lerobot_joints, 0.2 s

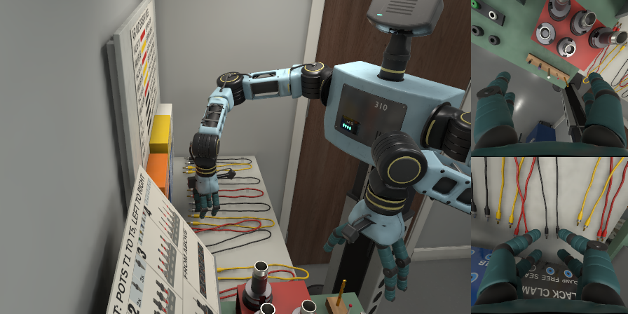R joints 73 52 -89 96 78 -78 -29, 483 -238 968, -1 1 -100, 27 96 0, 25, tips 19 -20 131, 19 21 131, -19 21 132, -19 -21 131. L joints 80 56 -63 102 -92 109 -46, 471 270 1175, 0 0 -100, 0 -100 0, 112, tips 19 66 131, 19 -66 131, -19 -66 131, -19 66 131. Torso joints 825. Base. Camera 952 484 1646, -54 -68 -49, -80 60 5
{"right_j1.pos": 72.8, "right_j2.pos": 51.6, "right_j3.pos": -89.5, "right_j4.pos": 96.2, "right_j5.pos": 78.2, "right_j6.pos": -78.3, "right_j7.pos": -28.6, "right_grip.pos": 22, "right_thumb_x.pos": 18.6, "right_thumb_y.pos": -20.3, "right_thumb_z.pos": 131.0, "right_index_x.pos": 18.6, "right_index_y.pos": 20.6, "right_index_z.pos": 131.3, "right_middle_x.pos": -18.6, "right_middle_y.pos": 20.9, "right_middle_z.pos": 131.5, "right_ring_x.pos": -18.6, "right_ring_y.pos": -20.7, "right_ring_z.pos": 131.1, "left_j1.pos": 80.2, "left_j2.pos": 56.4, "left_j3.pos": -63.1, "left_j4.pos": 102.1, "left_j5.pos": -91.5, "left_j6.pos": 109.3, "left_j7.pos": -45.8, "left_grip.pos": 100, "left_thumb_x.pos": 18.6, "left_thumb_y.pos": 66.1, "left_thumb_z.pos": 131.0, "left_index_x.pos": 18.6, "left_index_y.pos": -66.1, "left_index_z.pos": 131.0, "left_middle_x.pos": -18.6, "left_middle_y.pos": -66.1, "left_middle_z.pos": 131.0, "left_ring_x.pos": -18.6, "left_ring_y.pos": 66.1, "left_ring_z.pos": 131.0, "t1.pos": 825.3, "forward.pos": 0.0, "left.pos": 0.0, "turn_left.pos": 0.0}

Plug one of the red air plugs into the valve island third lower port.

{"right_j1.pos": 70.4, "right_j2.pos": 56.2, "right_j3.pos": -89.5, "right_j4.pos": 91.2, "right_j5.pos": 79.1, "right_j6.pos": -75.1, "right_j7.pos": -37.3, "right_grip.pos": 22, "right_thumb_x.pos": 18.6, "right_thumb_y.pos": -20.8, "right_thumb_z.pos": 131.0, "right_index_x.pos": 18.6, "right_index_y.pos": 20.5, "right_index_z.pos": 131.3, "right_middle_x.pos": -18.6, "right_middle_y.pos": 20.7, "right_middle_z.pos": 131.6, "right_ring_x.pos": -18.6, "right_ring_y.pos": -20.6, "right_ring_z.pos": 131.1, "left_j1.pos": 80.2, "left_j2.pos": 56.4, "left_j3.pos": -63.2, "left_j4.pos": 102.1, "left_j5.pos": -91.6, "left_j6.pos": 109.2, "left_j7.pos": -45.9, "left_grip.pos": 100, "left_thumb_x.pos": 18.6, "left_thumb_y.pos": 66.1, "left_thumb_z.pos": 131.0, "left_index_x.pos": 18.6, "left_index_y.pos": -66.1, "left_index_z.pos": 131.0, "left_middle_x.pos": -18.6, "left_middle_y.pos": -66.1, "left_middle_z.pos": 131.0, "left_ring_x.pos": -18.6, "left_ring_y.pos": 66.2, "left_ring_z.pos": 131.0, "t1.pos": 825.4, "forward.pos": 0.0, "left.pos": -0.2, "turn_left.pos": 0.0}
